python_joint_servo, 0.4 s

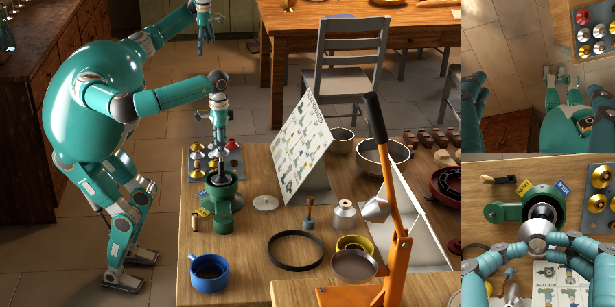R joints 112 74 -69 82 96 -100 -74, 580 -325 967, 2 -5 -100, -30 95 -6, 20, tips 0 -21 130, 12 17 131, -12 16 130. L joints 125 82 -50 114 -55 116 -17, 375 229 1114, 0 0 -100, 0 -100 0, 126, tips 0 75 145, 12 -74 147, -12 -74 147. Torso joints 386. Base. Camera 997 -1829 1871, -21 83 -51, 97 24 -2
right.servo_j([1.952, 1.296, -1.204, 1.427, 1.668, -1.744, -1.283])
right.gripper.move(0.020)
right.move_thumb(0.000, -0.021, 0.130)
right.move_index(0.012, 0.017, 0.131)
right.move_middle(-0.012, 0.016, 0.130)
left.servo_j([2.173, 1.429, -0.878, 1.996, -0.961, 2.018, -0.299])
left.gripper.move(0.126)
left.move_thumb(0.000, 0.075, 0.145)
left.move_index(0.012, -0.074, 0.147)
left.move_middle(-0.012, -0.074, 0.147)
torso.move(0.386)
base.move(0.000, 0.000, 0.000)

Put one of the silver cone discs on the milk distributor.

right.servo_j([1.866, 1.295, -1.218, 1.456, 1.669, -1.647, -1.265])
right.gripper.move(0.005)
right.move_thumb(0.000, -0.015, 0.127)
right.move_index(0.012, 0.012, 0.129)
right.move_middle(-0.012, 0.012, 0.129)
left.servo_j([2.166, 1.431, -0.880, 2.000, -0.963, 2.013, -0.302])
torso.move(0.388)
